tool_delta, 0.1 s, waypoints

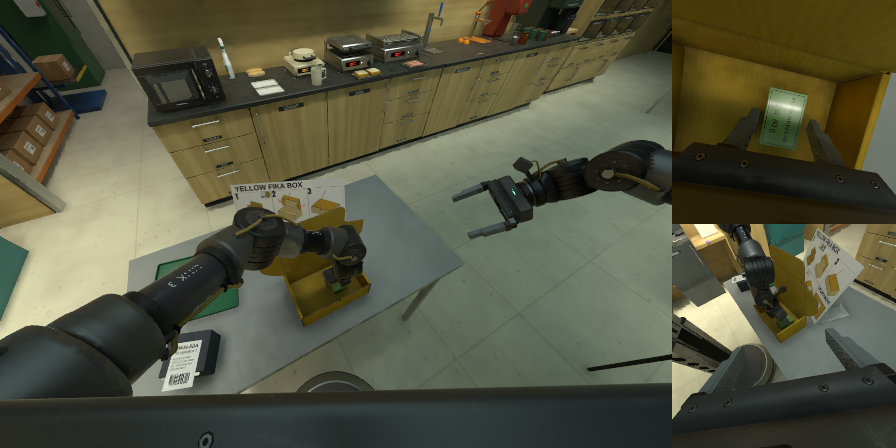R 329 427 382, -83 56 1, -1 -4 100, 110. L 1 757 372, -14 95 28, 89 0 46, 66. Base. Camera 807, 0 77 64, 100 0 0

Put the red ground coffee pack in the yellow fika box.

R500500501500500500500 L510499470500500500500 B500500500
